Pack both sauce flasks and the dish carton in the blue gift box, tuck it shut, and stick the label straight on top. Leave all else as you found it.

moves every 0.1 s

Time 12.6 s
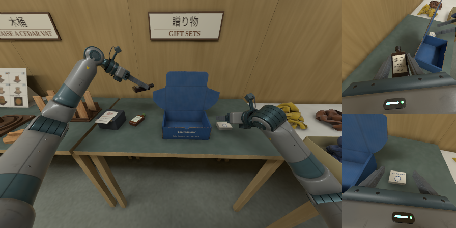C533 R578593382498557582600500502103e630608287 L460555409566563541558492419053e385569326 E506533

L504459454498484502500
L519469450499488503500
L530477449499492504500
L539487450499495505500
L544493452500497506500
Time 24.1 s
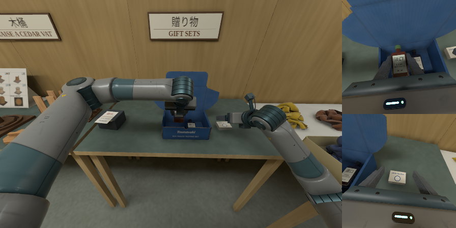C533 R578593382498557582600500502103e630609287 L508587382501576565600500498054e423540340 E506533

L498540507
L499535506
R499501500 L499528504
R499511505500501500500 L499521502
R498524510 L498518500
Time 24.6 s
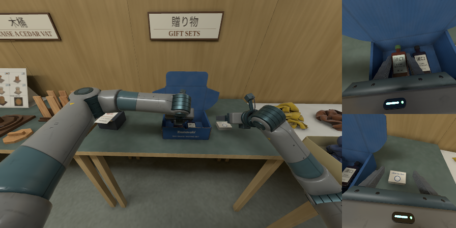C533 R578594383499557582600500502103e629609287 L508602384501576565600500498054e423549341 E506533

R498530511 L499516499
R499530510 L499514499
R499525507 L499508499
R499521505 L499503498
R499514502
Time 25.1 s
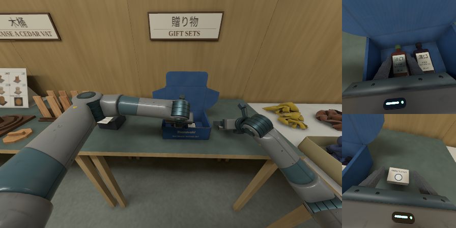C533 R578607387499558582600500501103e628615283 L508607384501576565600500498054e422553341 E506533

hold
L499499499
R499499499500500500460 L499499500500500500515
R499499499500500500460
R499499499500500500476
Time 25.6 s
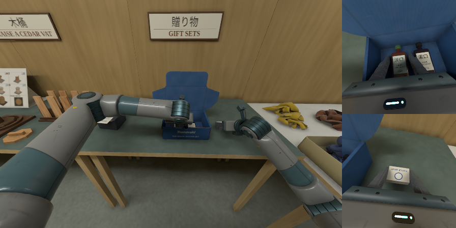C533 R578608388499558582600500501073e628617282 L508607385501576565600500498069e422553341 E506533

hold
R499496499 L500498499
R498485496501498500500 L499488498
R496473493502495500500 L499475497e500483499
R492468490504489501500 L499460494
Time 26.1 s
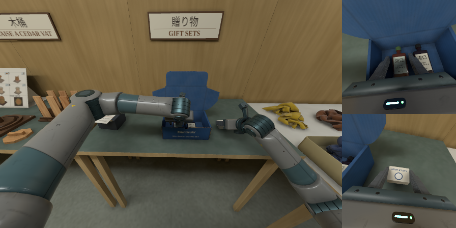C533 R577605387497557582600500504073e628615283 L508604384501576565600500498069e422551341 E506533

R489469488506484502500 L498449491500501500466
R486472488506480502500 L492442491501505499500
R484471488506479502500 L484438494501510499500
R479465489503479502500 L475439498502515499500
R473459491499480501500 L469441501502519498500e444478480
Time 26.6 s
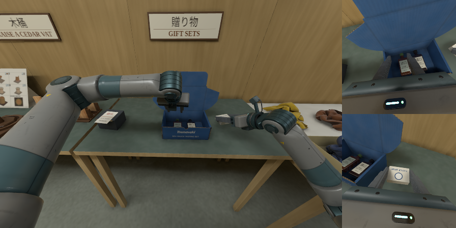C533 R570591382471550581594502533073e636609279 L502578382510575565599500486042e414537338 E506533

R469456495492484500500 L466444503502522498500e438483476
R464456499486489498500 L465445504502523498500e438487473
R457462501483497497500 L467449505502523498500
R450470502485504496500 L469455506503523497500
R445485501491511497500 L471461508503523497500
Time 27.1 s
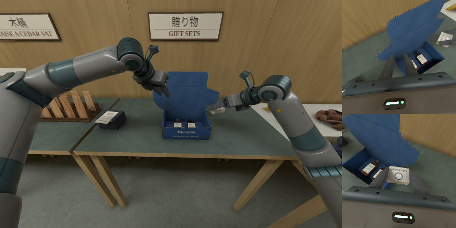C533 R553575382466566567591507540073e628591300 L489557384534572560588498453035e389532327 E506533

R443498500498516497500 L473468510503523497500
R443509499503519497500e452493537 L476474511503523497500
R444513498506520498500e458485532 L478479511503523497500
R445515498507520498500e460474531 L479484511503523497500
R448515497507520498500e459466531 L480489511502523498500
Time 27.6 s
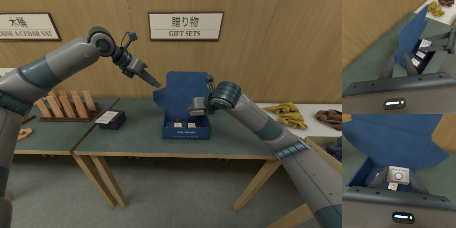C533 R532579382487564576599502516073e609584317 L480548388553569549570497429035e376537319 E506533

R456513497506517498500e461467527 L482495511502523499500
R467510497505513499500e467473520 L484502511501523500500
R481505498e480484511 L486508511501523501500
L489513510501523502500
L489518509501523503500
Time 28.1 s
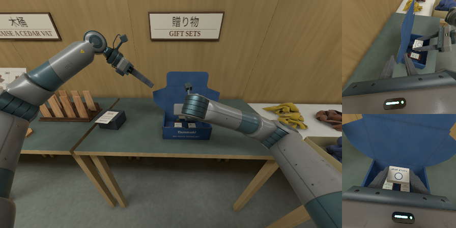C533 R518583381502559581600500498073e596573325 L472550394568569526538498408035e376543320 E506533

L489520509501523503500
L489522509501523504500
L488522509501523504500
L490520508501521504500
L491517507501518503500
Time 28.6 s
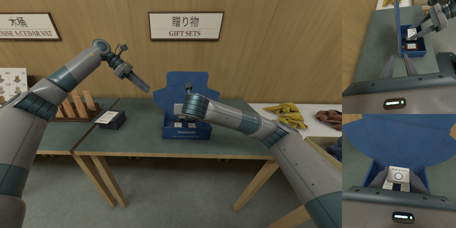C533 R518583381501559581600500498073e596573325 L467559398569572504506500400035e384547326 E506533

L494510503500512503500
L497504501500506502500
hold
hold
hold
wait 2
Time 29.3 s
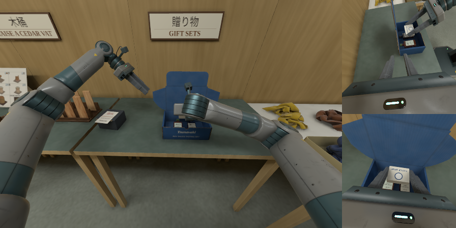C533 R518583381501559581600500498073e596573325 L465561399568573498498500400035e389547329 E506533

hold
R502500499 L502499498
hold
L502499499
hold
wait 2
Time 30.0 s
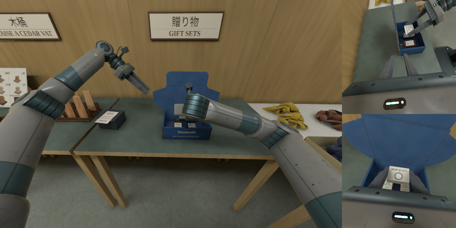C533 R518583381501559581600500498073e596573325 L466561399568573498498500400035e389547329 E506533

R501511503e506496498
R501524506e510491497
R501531508e511488497
R501530506e511490497
R501523504e507492498
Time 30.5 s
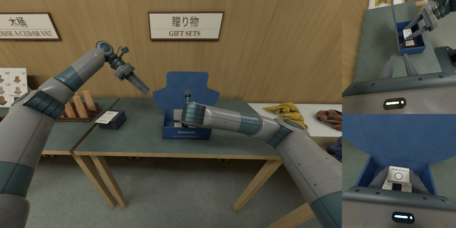C533 R518592384502559581600500498073e600570324 L466561399568573498498500400035e389547329 E506533

R502519501e505497498
R501516500e504502498
R501515499
R501510499
R501505499500500500526
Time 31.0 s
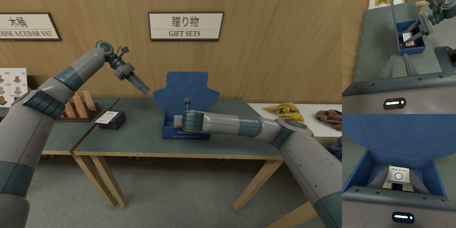C533 R519600384501559581600500498073e601570323 L466561399568573498498500400035e389547329 E506533

hold
hold
hold
R500497498
R500488498
R501476496500500500460
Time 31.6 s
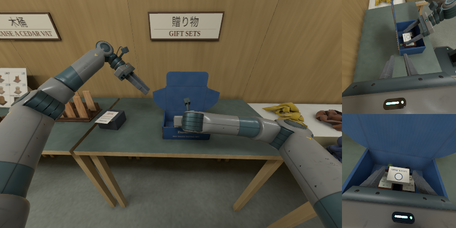C533 R518600384501559581600500498099e601570323 L466561399568573498498500400035e389547329 E506533

R504463491501498500460
R508457486502496500460
R517462484505490500474
R526471485507484499500e553489472
R532480487509480499500e566497460
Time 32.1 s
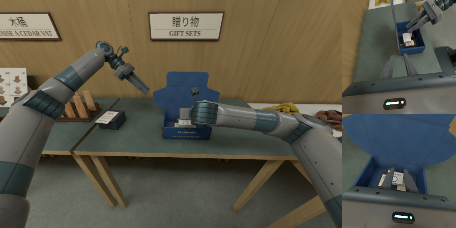C533 R523585380493555583600499508034e611563319 L466561399568573498498500400035e389547329 E506533

R534484487509479499500e569500452
R534485488509479499500e570503445
R536485489508478499500e567501438
R539484492506477498500e562495434
R544484496503477498500e556489432
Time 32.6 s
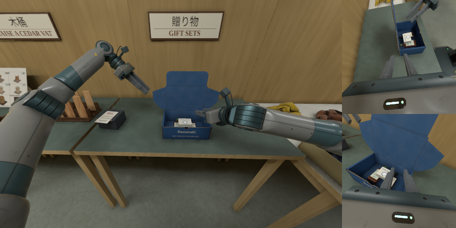C533 R538578376468546583592494539034e640561296 L466561399568573498498500400035e389547329 E506533

R547483502499479497500e545480439 Le503499502
R549483507496480497500e533475450 Le503498502
R547482513494482496500
R545482517493483496500
R540483519492483495500
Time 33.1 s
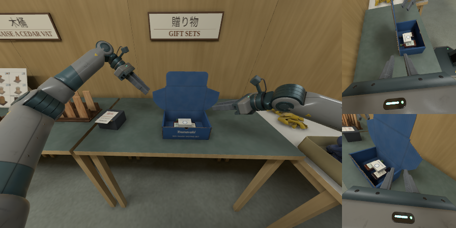C533 R558572380448552568577493564034e654552277 L466561400568573498498500400035e389547329 E506533

R535485518491482494500
R526486517492480494500
R519487515493478494500
R512488514495478494500
R507489513496478494500
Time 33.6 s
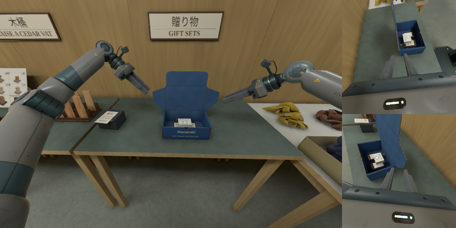C533 R570567388437564544554496584034e648549285 L466561399568573498498500400035e389547329 E506533

R504490512496478495500
R501490512497477495500
R501491512497477495500
R500492512497478495500
R500493511497479495500
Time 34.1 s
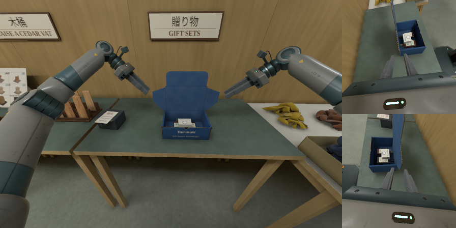C533 R572563393431569520526497597034e633544302 L466561399568573498498500400035e388547329 E506533

R500493510497480495500
R500494507498484496500 L500499498
hold
hold
hold
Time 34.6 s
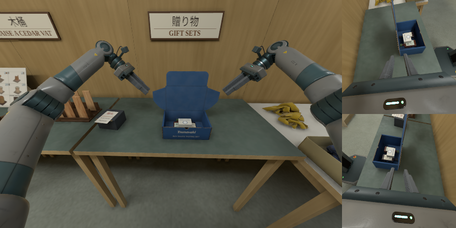C533 R572561397431573501502500600034e617538314 L466561399568573498498500400035e389547329 E506533

hold
hold
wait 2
R499499498
hold
R499499497
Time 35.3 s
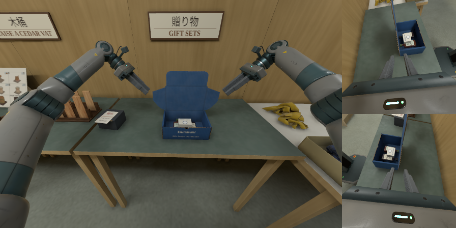C533 R572561397432573502502500600034e616538314 L466561399568573498498500400035e388547329 E506533

R499499498
hold
hold
hold
R490509498 L509509498
R481520499 L519519497
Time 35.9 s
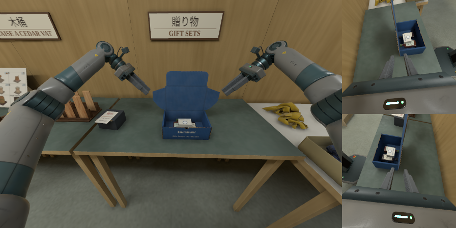C533 R570562397432573502502500600034e617538314 L467563399568573498498500400035e389547329 E506533

R473529499 L526528497
R472531500 L528530498
R473528499 L526528497
R477523499 L522523497
R484515498 L514515497
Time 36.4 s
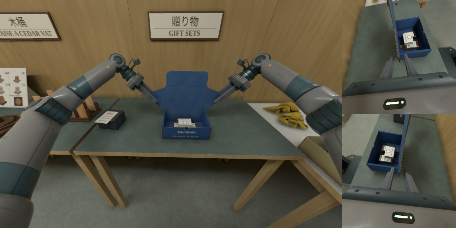C533 R559575397432573502502500600034e619547314 L478575398568573498498500400035e391554330 E506533

hold
hold
R500499499500500500466 L501499498500500500465
hold
R500499499 L500499499
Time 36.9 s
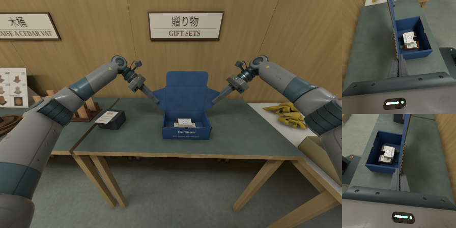C533 R558576397432573501502500600002e619548314 L479576398568573498498500400002e391555331 E506533

hold
R500499498500501500500 L500499498500499500500
R499499496500507500500 L500499496500492500500
R499499493500514500500e525501482 L500499493500485500500
R498499491501520500500 L501499491500480500500
R497499489500522500500 L502499490500479500500
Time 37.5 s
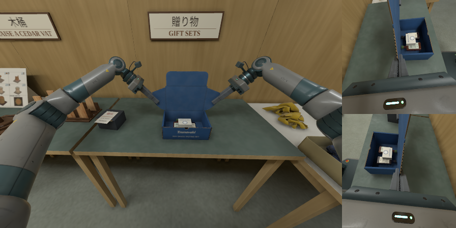C533 R558576396433573511516500599002e626548309 L479576397568573508512500401002e385556327 E506533

R497499490500522500500 L502499490500478500500
R496499490500522500500 L503499490500478500500
R496499491500522500500 L503499490500478500500
R495499490500522500500 L504499491499478500500
R495499491500522500500 L504499491499478500500
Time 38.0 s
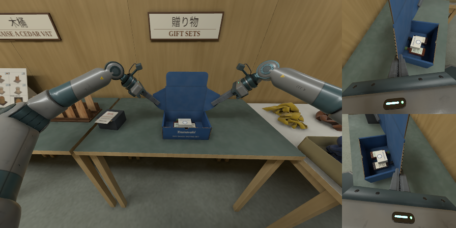C533 R556576392440573533548500588002e638547298 L480576393561573530544501410002e376554322 E506533

R494499491499522500500 L505499491499478500500
R494499492500521500500 L505499492499478500500
R494499492500521500500 L506499492499478500500e505487503
R493500493500521500500 L506499493499478500500
R493500493499522500500 L507499493499478500500
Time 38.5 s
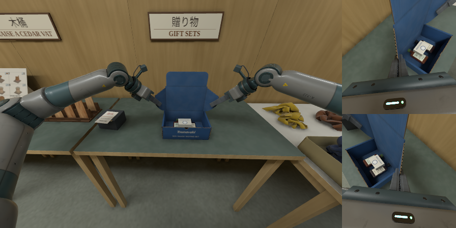C533 R554576389454573551574500567002e642543293 L482576390548573549571500430002e376549321 E506533

R492500493500522500500e494485504 L507499493500478500500
R492500493500521500500e491485507 L507500493500478500500
R492501494501521500500 L507500494501479500500
R492501494502521500500 L508501494502479500500
R491502494504521500500 L508501494504479499500
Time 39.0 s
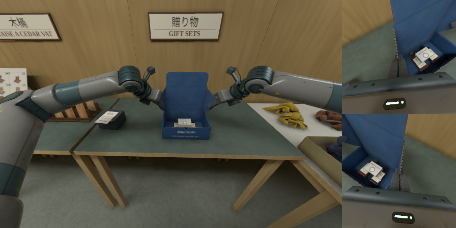C533 R551576387471572563591499542002e639537295 L485576388531572562589501454002e385546327 E506533

R491503493506520501500 L508502493506479499500
R491504493509519501500 L507503493508480498500
R492505493510518502500 L507504492510481497500
R493507492513517502500e482508519 L506506492513483497500
R494508492515514502500 L505507491515486497500e529509512
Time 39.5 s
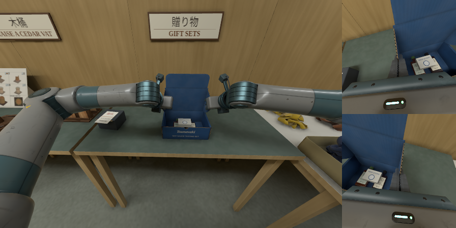C533 R548578384491562578599498513002e632538302 L488578385511562577599502484002e398546334 E506533

R495510491517510502500 L504509491517490497500e523514510
R497510491519506501500 L502509491519494498500e517510507
R498511492518503500500 L501509491518497499500e513503505
R499510493516501500500 L501509492516499499500e512496503
R499506494510501500500 L500505494510500500500
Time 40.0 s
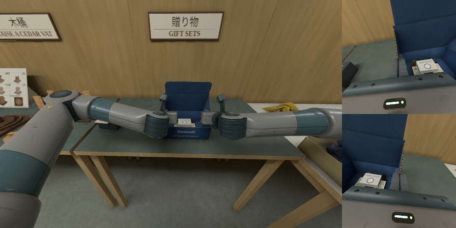C533 R546582381500536593600499500002e629548306 L490582382503536593600501497002e406549337 E506533

L500502497505500500500
L500500498
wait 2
L500499499
hold
R500500499500499500522
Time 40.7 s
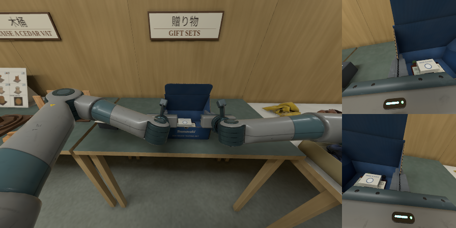C533 R546582380501532595600499499002e629550307 L490582381503532595600501497002e407548337 E506533

hold
hold
hold
R500498491497500500500
R501496476491498500500
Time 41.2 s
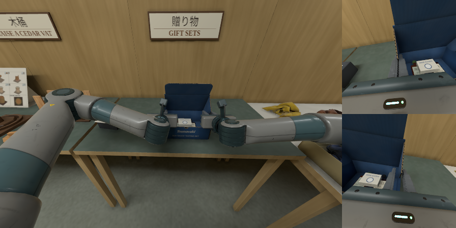C533 R546583379500533594600500500024e630550306 L490582381503533594600501497002e407548337 E506533

R504496464485495500500e517477482
R509497458483491499500
R517497465484486499500
R527497477488482499500
R529490488492479499536
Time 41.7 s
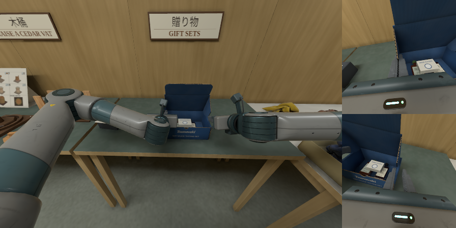C533 R552582366488552584599499515024e643543292 L490583381503533594600501497002e407548337 E506533

R522480493495477499500e540493437
R510469494496476499500e527485450
R500462493497476499500e515481464
R495457493497477499500
R493456492497477499500
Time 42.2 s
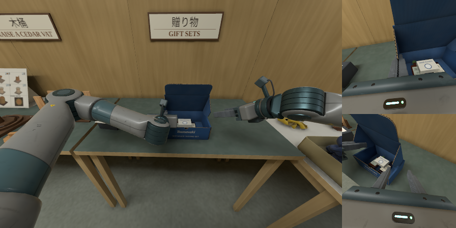C533 R557571363462558572588499547060e655537271 L490583381503533594600501497002e407548337 E506533

R493455493497477499500
R492455495497477499500
R491455499497477500500
R489455504498476500500
R488454512499476501500
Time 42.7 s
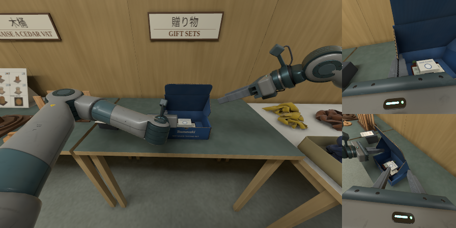C533 R554554362443561555570501571060e653532271 L490583381503533594600501497002e407548337 E506533

R486454522501476502500
R484456532502477503500e471492545
R482459541503478504500
R476467543504479504500
R469479539503479503500
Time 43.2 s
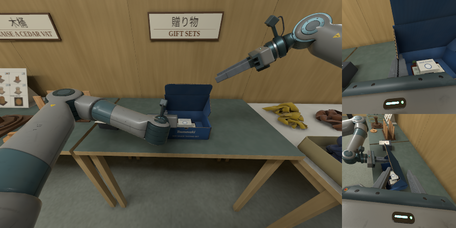C533 R547534376424558530538502592060e640529290 L490583381503533594600501497002e407548337 E506533

R459494530503478502500
R451510519502478500500
R449520509501479499500
R455523501500483499500
R467521493500488499500
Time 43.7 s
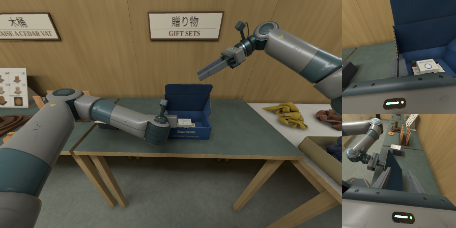C533 R528537384418557506507500600060e620532311 L490583381503533594600501497002e407548337 E506533

R482520484
R493519479
R499522479
R500526483500499500506e515514492
R500530488
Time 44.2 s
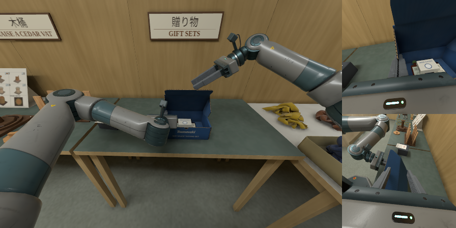C533 R524546378418557502502500600062e623537310 L490583381503532595600501496002e407548337 E506533

R500533494
R500534500
R501533505501500499476
R501531507
R500524506
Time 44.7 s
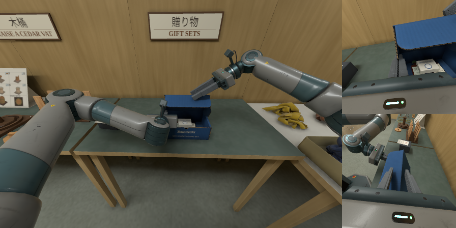C533 R524558377417556501501500600042e625544309 L490583381503532595600501496002e407548337 E506533

hold
hold
hold
hold
R500503500500501499500
hold
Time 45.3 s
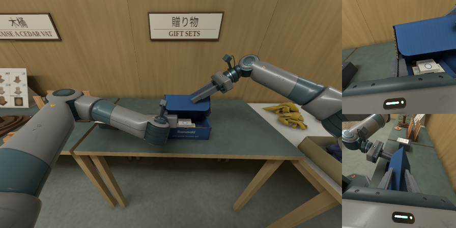C533 R524562378418557501501500600043e625546310 L490583381503532595600501497002e407548337 E506533

hold
R500502500500500499497
hold
hold
hold
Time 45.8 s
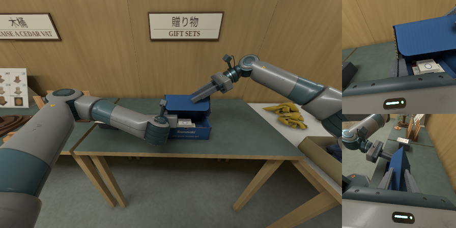C533 R524562379418557501501500600041e625546310 L490583381503533594600501497002e407548337 E506533

L500499499500500500522
hold
hold
hold
L498499492497501500500e499492498
L496498478492502500500e496484496
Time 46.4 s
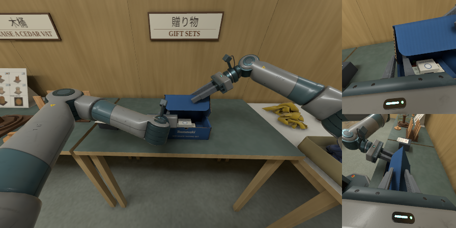C533 R524562378418557501501500600041e625546310 L490583381503533594600501496024e407547337 E506533

L495496465487504500500e490480494
L496497458484507501500
L502498461485512501500
L512500469488516502500
L520500476492519502500
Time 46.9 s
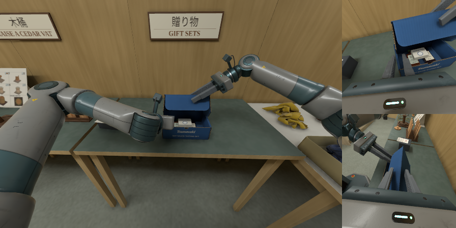C533 R524561379418557501501500600041e625545310 L490582366514551585599500484024e401540334 E506533

L526501481494521502500
L527501481496522501500e484499493
L527502481496522501500
L526503479497522500500
L525504478498522500500
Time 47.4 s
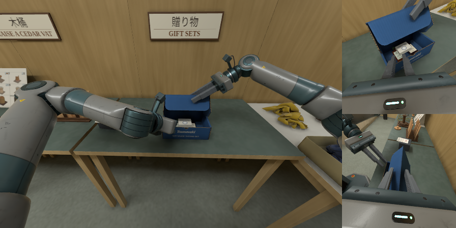C533 R524562379418557501501500600041e625545310 L502583358538557573589501454024e395540332 E506533

L524507478499522500500
L524512478500521500500e488512497
L522520483500519500500
L519530490500516499500
R500503498502501499500 L514532499500512499500
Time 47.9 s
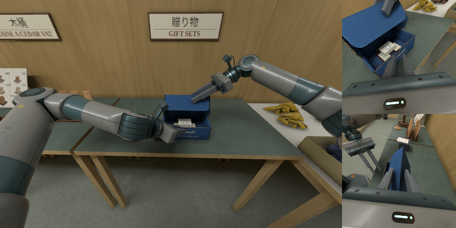C533 R524562379418557501501500600041e625546310 L511588351556557560573501432024e391546331 E506533

R500506494506501499500 L510528506500509499500
R500510489511500499500 L506517507
R500514485515500499500 Le497504499
R500517483519500499500 L501502501500501500500
R500520482521500499500
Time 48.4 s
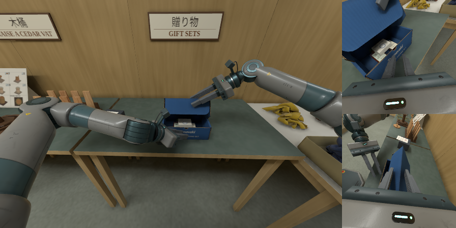C533 R524565375418556509502486599041e632548304 L515598353562557554566500425024e390553330 E506533

R500522482522500499500e525514476
R500524483523500498500e524512475
R500525484523500498500 L495498496499503500503
R501525486522500498500 L486496487497507499500
R501523488520500499500 L482494484493509497500
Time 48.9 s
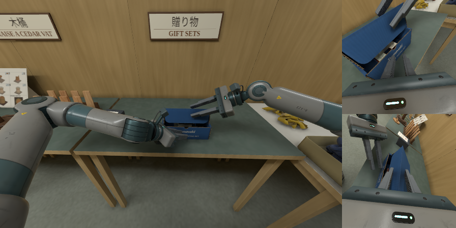C533 R523574367418550529502451587041e642554294 L513597351564558551563499422027e387551329 E506533

R501521490519500499500 L486496486487508495500
R500519491511500499511 L494499492483506494500
R500514491498500499500 L499500496480504493500e485490489
R501509491487500500509 L498499497479503492500e485490489
R500506491481500500500 L493498497479501491500
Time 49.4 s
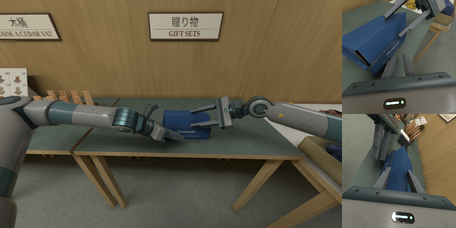C533 R523582364419547534502443582059e646558290 L510597348573561531555475420027e376548322 E506533

R500505491480500500500 L485495497480500490500
R500505492479500500500 L476493497481498490500
R499505493479500500500 L465490497483495489500e462504467
R499505495479500500500 L453489497484492488500e454509456
R499505496479500500500 L444488497485490487500e450513446
